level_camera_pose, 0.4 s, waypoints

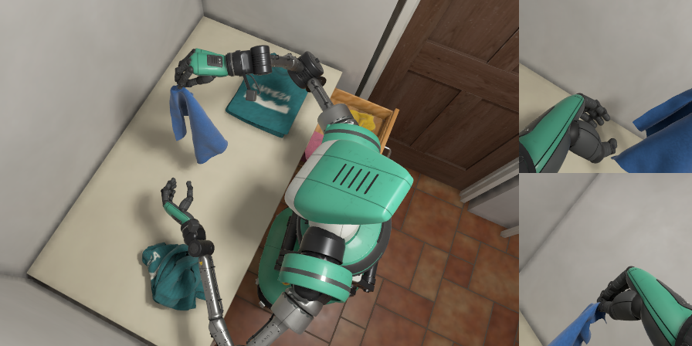R -192 862 580, -71 70 -6, -70 -71 -5, 0, tips 13 42 125, 21 50 125, 6 51 126, -13 47 122, -28 49 110. L -230 1133 392, 13 17 98, 99 1 -13, 33, tips 15 -24 124, 21 -72 125, 4 -72 125, -12 -73 122, -28 -75 109. Base. Camera 2187, 2 93 35, 100 -2 0
R452716395429570494430429495000t500500500i500500500m500500500r500500500l500500500 L443783348513517598599501487033t500500500i500500500m500500500r500500500l500500500 B500500500

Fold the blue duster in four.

Rt507540478i498481490m500487493 L435780362530515594595500470035t500502500i500501500
